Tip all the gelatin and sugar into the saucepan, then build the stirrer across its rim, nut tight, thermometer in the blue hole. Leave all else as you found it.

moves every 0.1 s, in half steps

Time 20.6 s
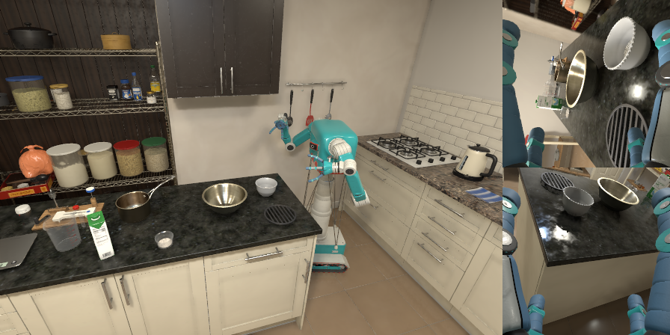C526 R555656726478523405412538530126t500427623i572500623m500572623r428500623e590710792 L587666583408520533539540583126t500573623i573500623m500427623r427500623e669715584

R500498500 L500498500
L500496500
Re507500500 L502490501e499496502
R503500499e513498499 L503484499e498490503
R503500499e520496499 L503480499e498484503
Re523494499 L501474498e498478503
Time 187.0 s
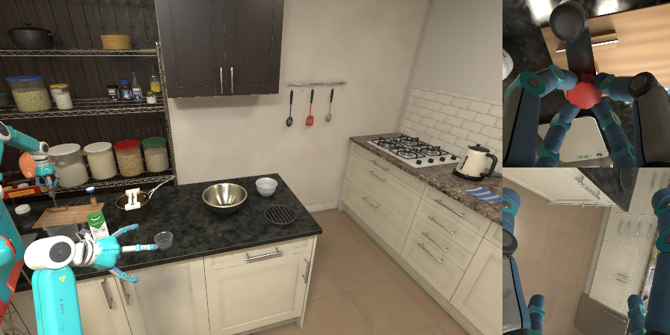C526 R421637387545562564588455483126t500427623i572500623m500572623r428500623e405662313 L233680550500600493567505574021t500517623i519500622m500483622r485500623e244588494

L499506497499516497500m501537470
L499506497499518497500i462501470m501537470r537501469
L499506497498520499500
L499506497500518500500
L501506498500512500500i462501470m501537470r537501469
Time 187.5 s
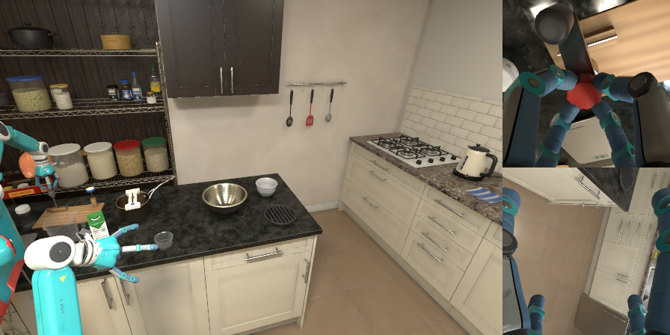C526 R421637387545563564588455483126t500427623i572500623m500572623r428500623e405662313 L233680550500600494576504565021t500517623i519500622m500483622r485500623e244587494

L500506500498510499500i462501470m501537470r537501469
L497498501500500500500i462501470m501537470r537501469
Li462501470m501537470r537501469
L498500499i462501470m501537470r537501469
Li462501470m501537470r537501469
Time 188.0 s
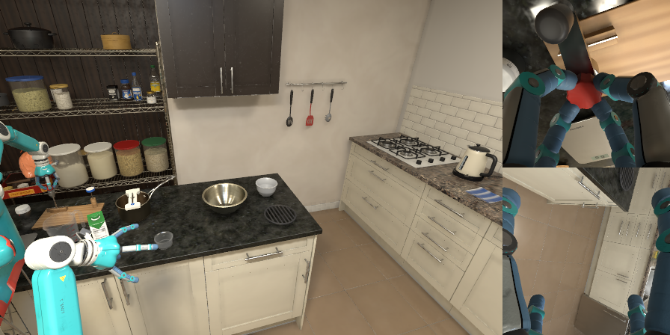C526 R421637387545563564588455483126t500427623i572500623m500572623r428500623e405662313 L233680550500600494576504565021t500517623i519500622m500483622r485500623e244587494

Li462501470m501537470r537501469
Li462501470m502537470r537501469
Li462501470m502537470r537501469
L498498499500500500500i462501470m502537470r537501469
L500498500500498500500i462501470m502537470r537501469
L500496500500496500500i462501470m502537470r537501469
L499488502500494500500i462501470m502537470r537501469
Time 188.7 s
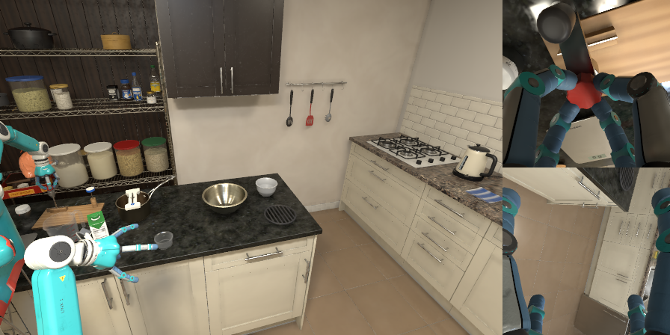C526 R421637387545563564588455483126t500427623i572500623m500572623r428500623e405662313 L233680550500600494574504567021t500517623i519500622m500483622r485500623e244587494

L499480502500494500500i462501470m502537470r537501469
L500470500500496500500i462501470m502537470r537501469
L503460499i462501470m502537470r536501469
L516458499502502501500i462501470m502537470r536501469
L532460495502508501500i462501470m502537470r536501469
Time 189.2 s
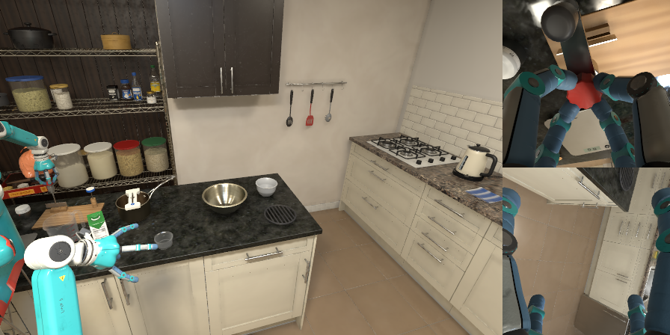C526 R421637387545562564588455483126t500427623i572500623m500572623r428500623e405662313 L235672550500600494573505568021t500517623i520500622m500483622r485500623e244583491

L554464491500514500500t501471479i462501469m502537469r536501469
L577468487501520498500i462501469m502537469r536501469
L591472484501522498500i462501469m502537469r536501469
L596474483501524498500i462501469m502537469r536501469
L599474483501524498500i462501469m502537469r536501469
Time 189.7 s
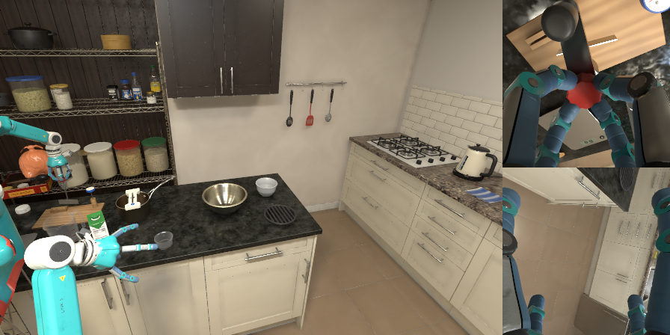C526 R421637387545563564588455483126t500427623i572500623m500572623r428500623e405662313 L258665547499600495585504552021t500517623i520500622m500483622r485500623e244577488

L599474483500524500500i462501469m502537469r536501469
L599474483501524498500i462501469m502537469r536501469
L599474483501524498500i462501469m502537469r536501469
L599474483503524499500i461501469m502537469r536501469
L596474483503526499500i461501469m502537469r536501469
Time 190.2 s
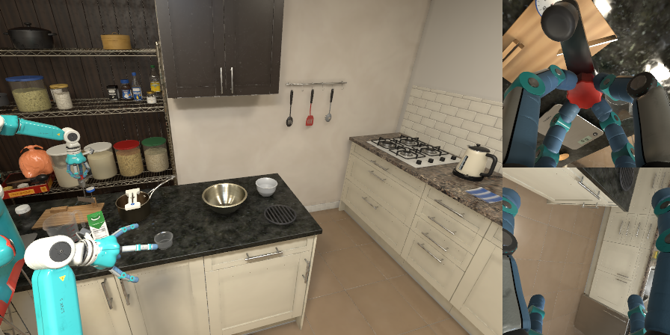C526 R421637387545563564588455483126t500427623i572500623m500572623r428500623e405662313 L286659543498600496595503531021t500517623i519500622m500483622r485500623e247578490

L598474485501526498500i461501469m502537469r536502469
L599474483501524498500i461502469m502537469r536502469
L599474486501524498500i461502469m502537469r536502469
L600474488501528498500i461502469m502537469r536502469
L598478495501532498500i461502469m503537470r536502470e552580545
